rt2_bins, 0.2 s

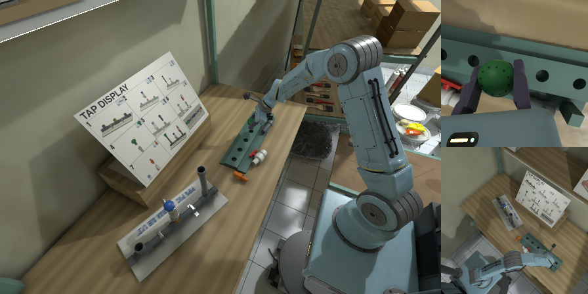R 571 -264 78, 51 20 -84, 37 -93 0, 42. Camera 337 430 723, 33 -56 -76, -88 -47 -4

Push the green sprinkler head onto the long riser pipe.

0 128 128 137 128 128 128 141
